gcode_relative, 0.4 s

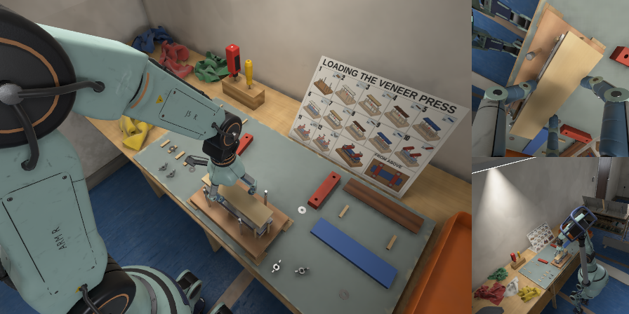R 325 5 129, 0 0 -100, 100 -5 0, 83, tips 0 -32 146, 46 35 146, -46 34 146. Base. Camera 91 -270 741, 43 43 -79, 64 -76 -7

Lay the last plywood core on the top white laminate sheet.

G91 G1 X0.3 Y-0.1 Z-14.2 A0.2 B-0.3 C0.5 S67.4
